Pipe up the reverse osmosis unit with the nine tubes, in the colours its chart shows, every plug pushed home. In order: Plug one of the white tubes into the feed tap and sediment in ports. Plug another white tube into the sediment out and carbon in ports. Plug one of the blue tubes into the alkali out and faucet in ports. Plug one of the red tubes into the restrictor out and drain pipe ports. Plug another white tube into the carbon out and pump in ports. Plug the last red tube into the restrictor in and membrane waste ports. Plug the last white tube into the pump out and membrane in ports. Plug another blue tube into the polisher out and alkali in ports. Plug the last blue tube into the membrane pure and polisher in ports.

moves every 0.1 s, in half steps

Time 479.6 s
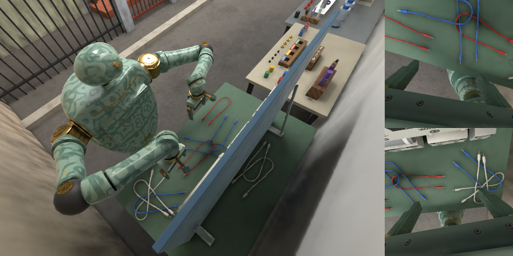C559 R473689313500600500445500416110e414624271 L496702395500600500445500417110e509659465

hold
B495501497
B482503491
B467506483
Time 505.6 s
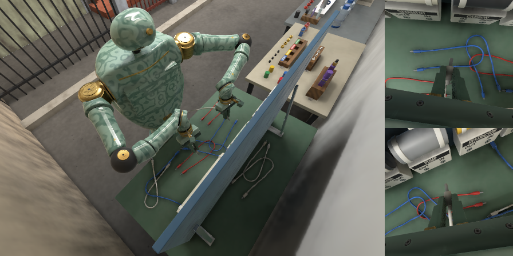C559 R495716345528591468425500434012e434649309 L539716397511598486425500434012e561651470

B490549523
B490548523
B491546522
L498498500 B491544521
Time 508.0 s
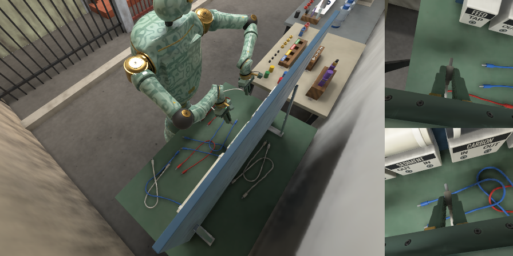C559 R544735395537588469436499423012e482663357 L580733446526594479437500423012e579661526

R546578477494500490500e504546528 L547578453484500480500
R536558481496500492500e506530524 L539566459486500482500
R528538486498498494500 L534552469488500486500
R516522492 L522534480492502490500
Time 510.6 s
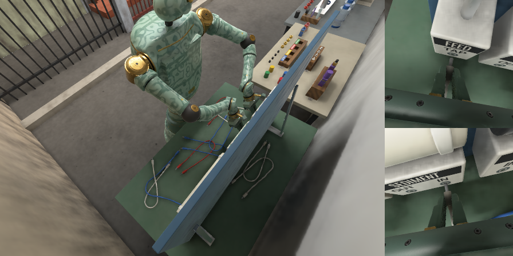C559 R566754391541585467437500422012e489674373 L592753422539586468437500422012e577675505

R518498484 L518498486
R520500484 L514500488
R518498486 L512500492
R512500490 L510500492
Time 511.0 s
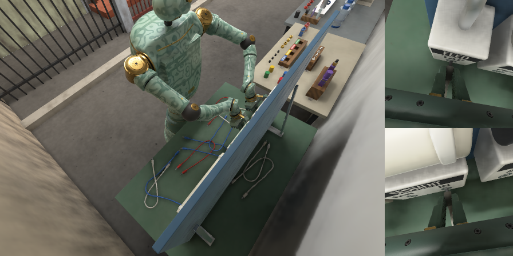C559 R568754390541585467437500423012e490674374 L594753420539587468437500422012e577675503

hold
R512500490496500496500 L506500496
hold
hold
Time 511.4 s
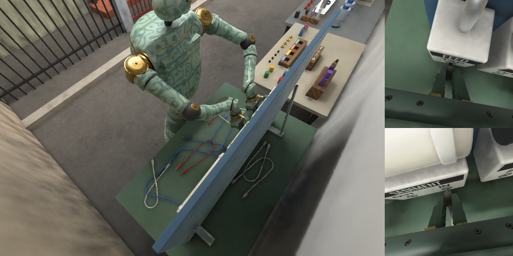C559 R568754390540585467437500423012e490674375 L595753420539587468437500422012e577675502

R508500492
R502500496498500498500e502494498
R492500504
R482500512 L504500498500500498500
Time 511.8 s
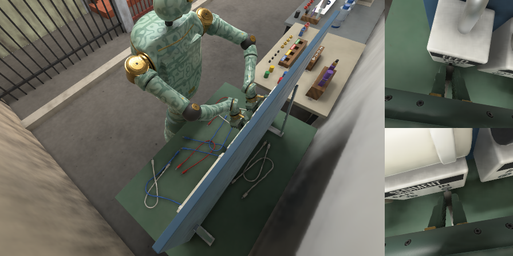C559 R567754390541584466437500423012e490674374 L595753419539587468437500422012e577675503

R468498517500500500500
R460494515502500502500
R456488499
R454484489500500500500
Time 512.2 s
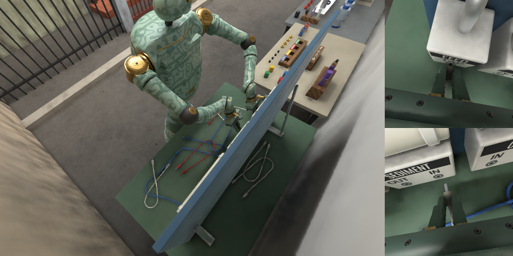C559 R559752391542584466437500423012e487674369 L595753419539586468437500422012e577675502

R460486487
R470490490e488490476
R484496496
hold
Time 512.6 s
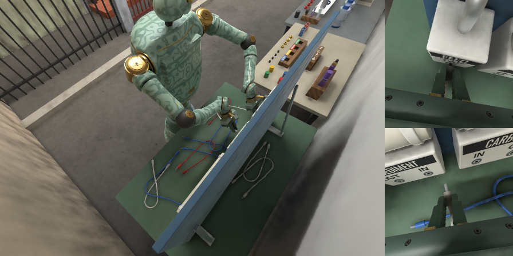C559 R554750390542584466437500423012e483672363 L595753419539586468437500422012e577675503

hold
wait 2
L506500496498500496500
L508500494494500494500
L514500490494500492500
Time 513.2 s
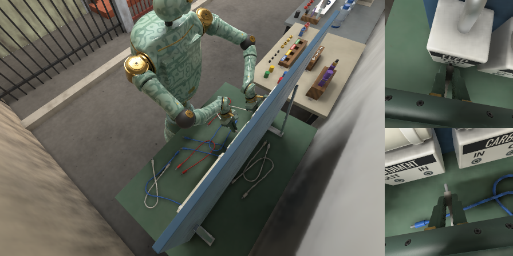C559 R553750390542584466437500423012e483672363 L595753419541585467437500422012e576676503

R500500498 L518500488494500492500
L518500486498500496500
L518500486500500502500
L518502488504500504500
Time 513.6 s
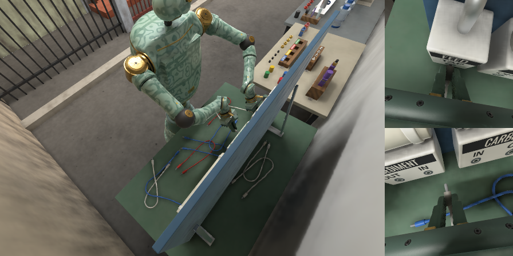C559 R553750390542584466437500423012e483672363 L596753419541585467437500422012e576676502

L514502490506500506500
hold
hold
hold
hold
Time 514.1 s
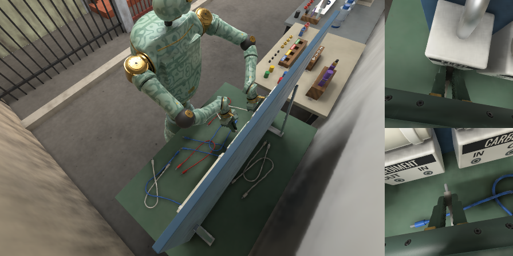C559 R553750390542584466437500423012e483672363 L596753418538587469437501422012e577675501

hold
L504500496
L500500502496500498517
L498498502
hold
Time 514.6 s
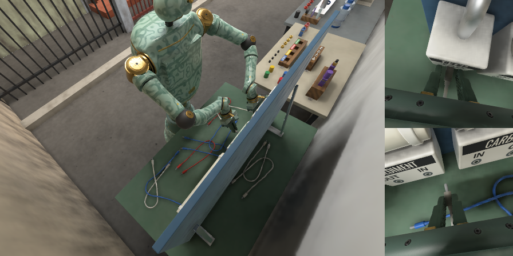C559 R554751389541584466437500423012e483672363 L596753418539586468437500422029e577676502

hold
hold
L496494504
L492486506
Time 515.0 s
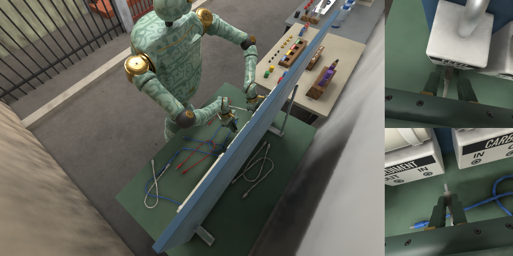C559 R554751390542584466437500423012e483672363 L595753419539586468437500422029e577675503

L484468514502500500500e508480514
L476454524502500502500e512472524
L467440539506500506500
L459436555510500512500
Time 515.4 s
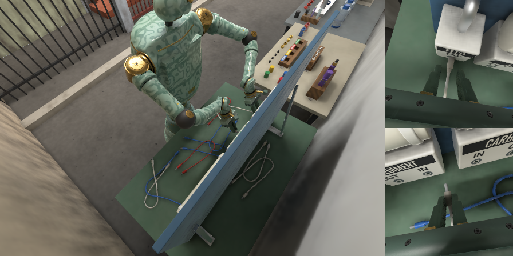C559 R554751390542584466437500423012e483672363 L591744424537588470437500422029e579670508

L455434571514500516500
L453438583516500522500
L451440591518500524500
L451442593520500526500
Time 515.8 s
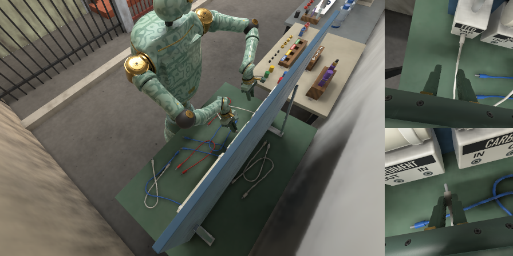C559 R554751390542584466437500423012e483672363 L581730441525595479437500423029e581660521

L449442593522500526500
L451444591522500526500
L455450583520500524500
R500498500498500500500 L463458569516500522500
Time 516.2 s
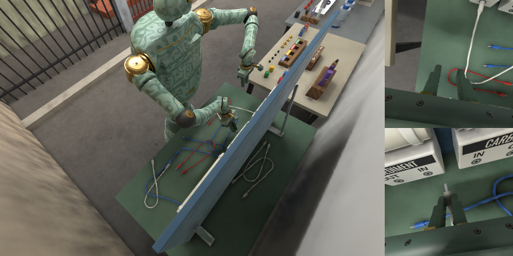C559 R554751390542584466437500423012e483672363 L571719460508599493437500423029e578651534

L473470548512500516500
L482480530508500510500
L490490516
hold
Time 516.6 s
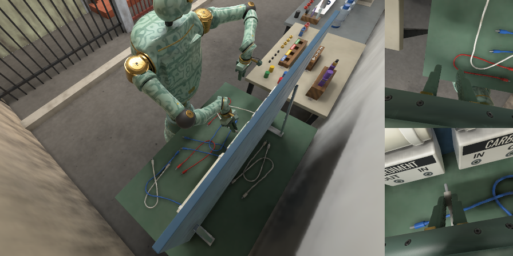C559 R554750390542584465437500423012e483672363 L567714467500600499437500423029e577648539

L500500500502500500500
L500500500
hold
R500500502
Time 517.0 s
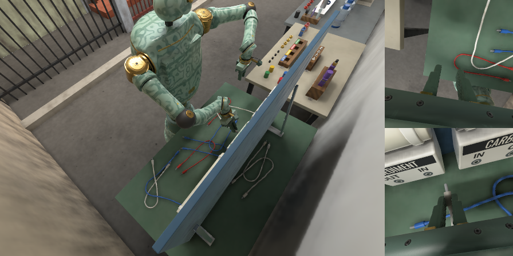C559 R554750390542584465437500423012e483672363 L567714468500600500437500423029e577648539

R510504508502500502500
R522508514504500506500
R534510517506500508500
R540512519508500508500
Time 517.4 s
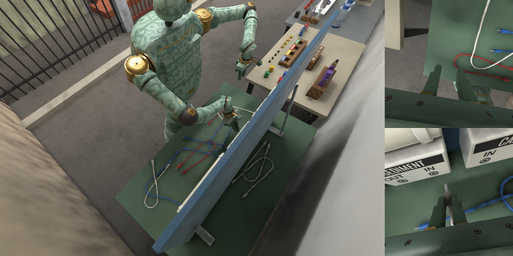C559 R558752392538587468436499423012e487673368 L567714468500600500437500423029e577648539

R536510509506500506500
R528504498
R520500490
R516498486
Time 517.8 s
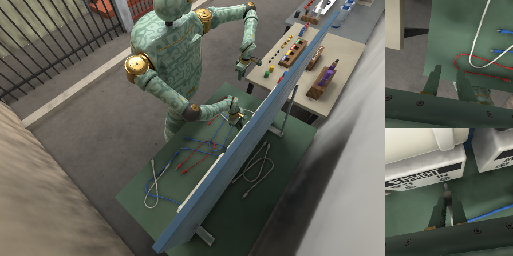C559 R565754392536588470436499423012e490674373 L567714468500600500437500423029e577648538

R516498486
R516498488
R512498490
R512498490
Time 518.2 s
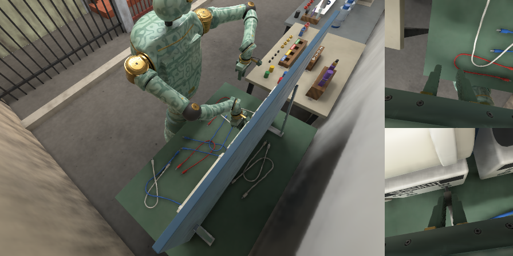C559 R567754390535589470436499423012e490673374 L567714468501600500437500423029e577648538

hold
hold
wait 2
R508500494498500496500
R510500490494498492500e502496500
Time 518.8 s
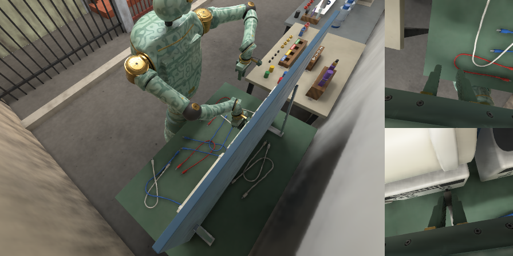C559 R568754389536589470436500423012e491674375 L567714468500600500437500423029e577648539

R514500486492498490500
R518500484494500492500
R520500482498500496500
R520500482500500500500
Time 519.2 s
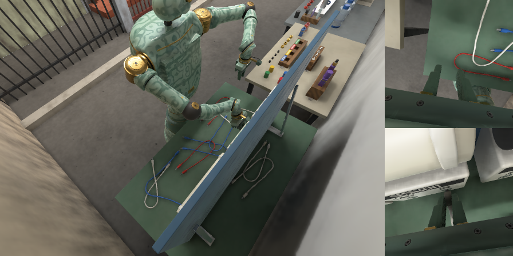C559 R568754389538587469437500423012e491673375 L566714468501600500437500423029e577648539

R520500482502500502500
R520500482504500504500
hold
hold
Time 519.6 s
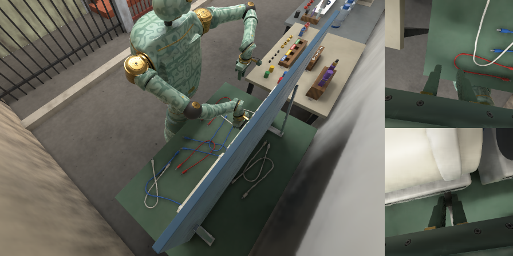C559 R569754388533590472436500423012e492673376 L567714468501600500437500423029e577648539

hold
hold
R504500494496500496500
R498500500496500494517
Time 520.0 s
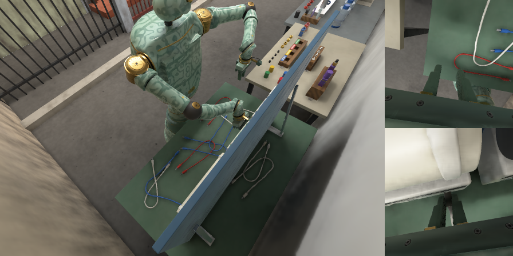C559 R569754388534589471436500423012e492673375 L567714468500600500437500423029e577648539

R496500500
hold
hold
R498498502
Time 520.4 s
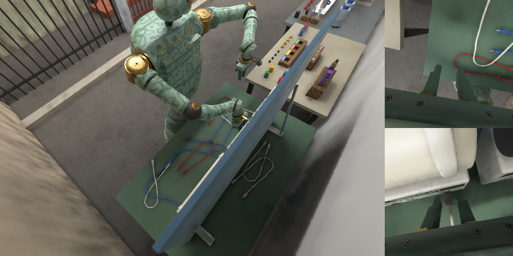C559 R569754388536589471436500423029e491673374 L567714468500600500437500423029e577648538

R498492502
R494484504
R482468510 L498498498
R470454514500500502500e493470466 L494498494
